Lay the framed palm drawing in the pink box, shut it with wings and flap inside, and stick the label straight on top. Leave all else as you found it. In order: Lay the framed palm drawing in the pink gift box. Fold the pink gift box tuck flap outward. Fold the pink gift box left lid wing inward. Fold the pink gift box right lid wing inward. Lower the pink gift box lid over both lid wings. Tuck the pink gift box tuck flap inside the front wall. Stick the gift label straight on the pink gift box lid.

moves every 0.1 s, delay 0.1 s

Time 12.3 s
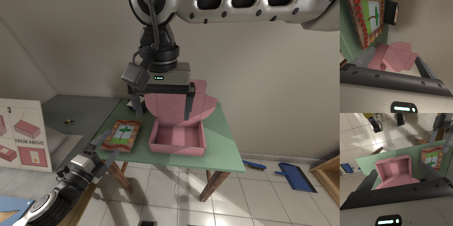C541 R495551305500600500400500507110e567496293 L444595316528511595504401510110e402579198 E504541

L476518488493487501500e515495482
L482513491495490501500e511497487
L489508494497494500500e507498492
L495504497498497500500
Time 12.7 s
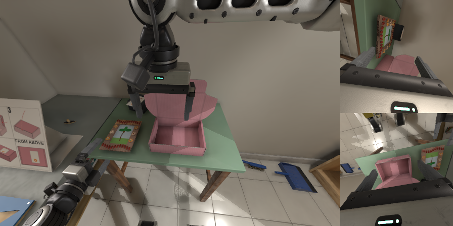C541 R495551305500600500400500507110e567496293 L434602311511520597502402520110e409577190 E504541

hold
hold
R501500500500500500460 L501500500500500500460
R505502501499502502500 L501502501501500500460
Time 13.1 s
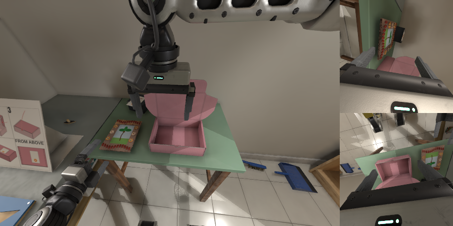C541 R495551305500600500400500507110e567496293 L434603311510521597502402521105e409577189 E504541

R512504504497504504500 L500506501501500500460
R522508507494507506500 L501511502502500500460
R529510509492509508500 L501514504502500500500
R534512510491511510500 L501516505502500500500
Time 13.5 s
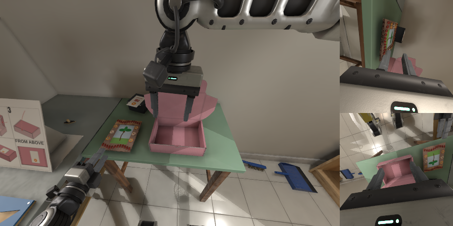C541 R502553307493600494401494515070e574499293 L434606311510519598502402519030e414580188 E504541

R535512511491512511500 L500518504502500500500
R536513511491512511500 L500518504503500500500
R536512511491512511500e540522483 L501517505
R536512512491512511500e536521481 L502516508502501499500
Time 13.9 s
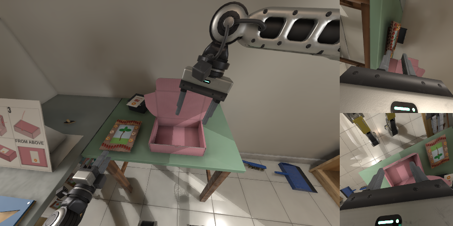C541 R517558312475595484408481533070e593509289 L434613313509515598502401515030e427586189 E504541

R536511512491512511500e532522481 L501513512
R536512512490512511500e528521481 L501509517501500500500
R536511513490512510500 L502506521
R536512513491512510500 L502504524
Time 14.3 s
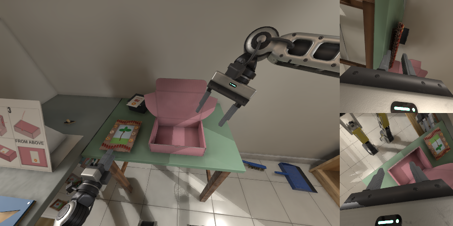C541 R532563317456587477419473552070e607518280 L435618319510513599501401513030e432592194 E504541

R536511513491512511500 L502502523
R536511513491512511500 L502501519502500500500
R536511513491512511500 L502501514505500499500
R535511513491512510500 L501501508507500499500
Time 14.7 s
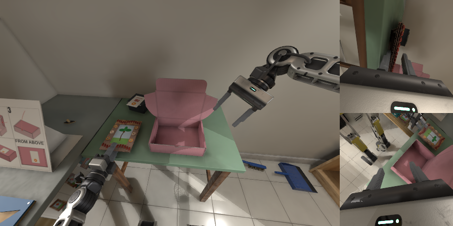C541 R548568323439575476435469569070e615527273 L436619328510511599501401511030e430597203 E504541

R533511512490512510500 L500501503507500499470
R524513510490512511500 L500502500505500500500
R513516509491512511500 L500503499503499500500
R502518507491512510500
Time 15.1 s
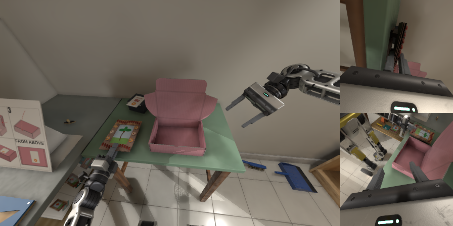C541 R560573327423561478454471584070e618533269 L436620329510502599500400502013e443600206 E504541

R493519504491512511500 L500500500500500500500
R488520503491512511500e501513496
R488520503491513511500 L500499500
R488521503491512511500 L500493500
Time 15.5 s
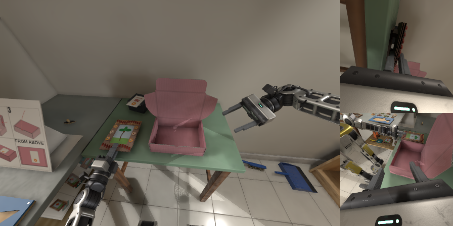C541 R557581329412545486474477594070e618539268 L436620329510501599500400501012e445600207 E504541

R489521503491512511500 L500485499501501500500
R488520503491512511500 L499474495502502500500
R489520503491512510500 L500464491502504500500
R490520503491512510500 L500457488501507500500
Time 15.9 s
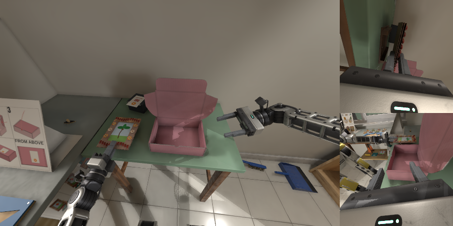C541 R552590331404528498494488599070e618546266 L436612328512500599500400500012e440599204 E504541

R491518504492511510500 L501456486501509500500
R493514503494508507500 L502465488501508499500
R495509502496505505500 L502476492501505499500
R497504501498503503500 L500488496501502500500
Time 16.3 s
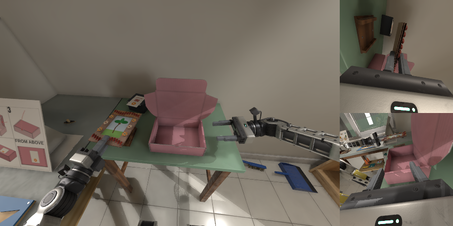C541 R549597332402517509508499600070e617553265 L436596323523500597500400500012e419590198 E504541

hold
hold
hold
R497502500 L502499499499503501500
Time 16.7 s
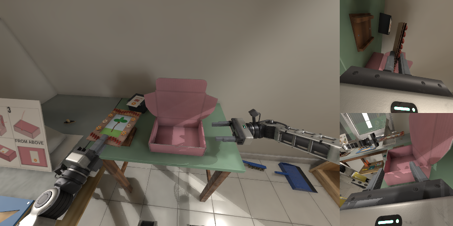C541 R548598332402515510510500599070e616555265 L436594322524499597500400499012e416588197 E504541

R493505500 L504498497498507501500
R488508501 L507496495496513502500e456475508
R484511501 L510495492494518503500e446466513
R483513501 L511495490493521504500e448463517
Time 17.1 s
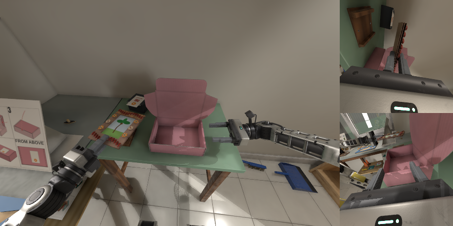C541 R545600332402515510510500599070e615556266 L438593320537505593503400504012e406583199 E504541

R486514501 L513494490493522504500e456465521
R491512501 L518493495494523504500
R496511500 L524493501495523504500
R498508500 L530493508496522505500
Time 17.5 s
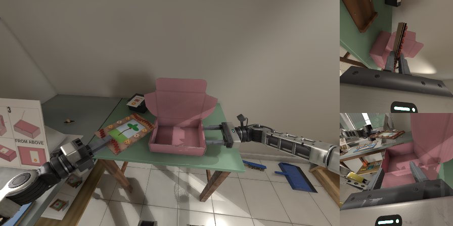C541 R540606333402515510510500599070e612559268 L445590317565516575511401512012e386568208 E504541

R500506500500501499500 L534493513497520505500
L532495514497518505500
L528495513498515504500e494493548
L525495512498514504500e502505538
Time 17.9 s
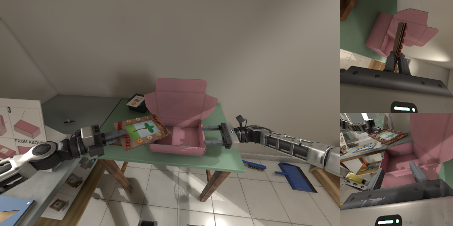C541 R539606333402514511511500599070e612560269 L459588322582525552522403512012e375559233 E504541

L526495512498515504500e510518535
L529495514498516504500e518528537
L532495515498517504500e527535540
L536494518498519505500e534532550
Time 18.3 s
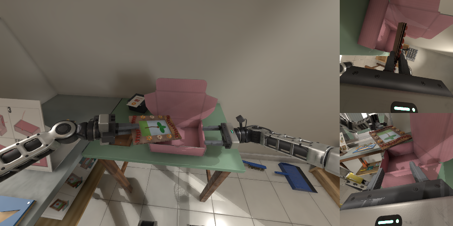C541 R539606333402514511511500599070e612561269 L470586328590532532530405508012e379565249 E504541

L541494521498520506500
L545494525499520507500
L546496528499519507500
L541505525500516508500
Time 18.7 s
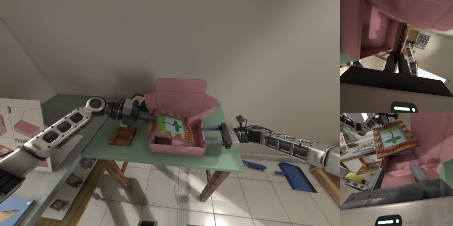C541 R539606333402514511511500599070e612561269 L488584337591541503541409501012e396575273 E504541

L533515519501511509500
L523524510501505508500
R501506499 L514528504501501507500
L508527501501500505500
